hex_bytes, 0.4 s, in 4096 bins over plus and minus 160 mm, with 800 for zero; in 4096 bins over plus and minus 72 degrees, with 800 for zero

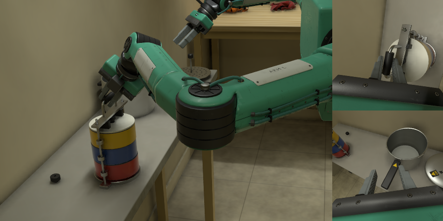R 17 451 1639, -73 64 -23, -30 1 95, 49. L -188 474 1209, -53 73 42, 71 66 -25, 21. Base. Camera 704, -3 39 92, 100 7 0

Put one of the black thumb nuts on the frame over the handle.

8008008008008008008CC8027F27D87FE7FD802B16800800800
